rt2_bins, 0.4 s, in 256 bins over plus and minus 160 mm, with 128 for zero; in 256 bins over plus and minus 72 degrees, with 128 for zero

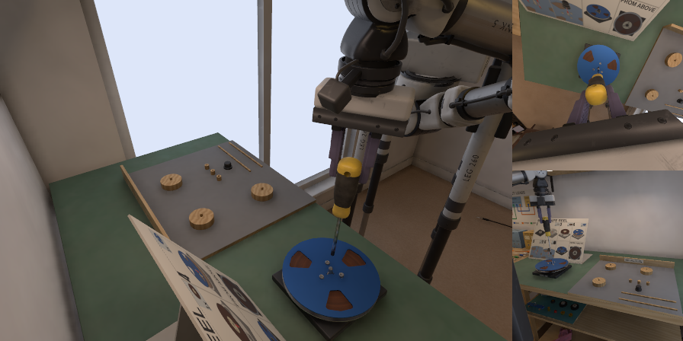R 708 4 282, 0 0 -100, 21 -98 0, 31. Camera 1074 124 520, -66 -52 -55, -61 79 -1

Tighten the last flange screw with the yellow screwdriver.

0 122 135 128 128 128 216 205
